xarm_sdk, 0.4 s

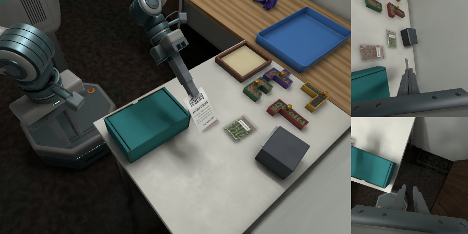R 725 -88 210, 0 0 -100, 20 -98 0, 24. L 793 246 207, 81 4 -59, 59 2 81, 0. Base. Camera 1105 -107 747, -41 39 -82, 63 78 6
right.set_servo_cartesian([725.1, -88.3, 209.9, -180.0, 0.0, 11.3])
right.set_gripper_position(158)
left.set_servo_cartesian([793.3, 246.4, 206.8, 126.2, -0.3, 92.7])
left.set_gripper_position(1)
base.move(0.0, 0.0, 0.0)

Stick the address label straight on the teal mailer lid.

right.set_servo_cartesian([725.0, -88.4, 210.1, -180.0, -0.1, 11.3])
left.set_servo_cartesian([705.5, 160.5, 197.5, 129.6, -0.1, 89.9])
left.set_gripper_position(0)
base.move(-0.1, 0.0, 0.0)
